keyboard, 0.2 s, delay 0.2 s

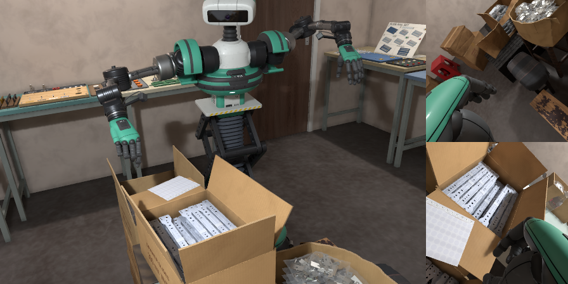R -271 477 981, 0 100 0, 54 0 -84, 15, tips 15 26 125, 15 68 126, 6 43 74, -10 40 66, -21 39 59. L 534 374 1457, 0 100 1, -16 -1 99, 96, tips 15 12 123, 21 -106 124, 4 -106 125, -13 -107 122, -28 -104 102. Base. Camera 1483, -2 40 92, 100 5 0

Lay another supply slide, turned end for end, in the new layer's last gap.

R> d11 f38 w37 q16 x1
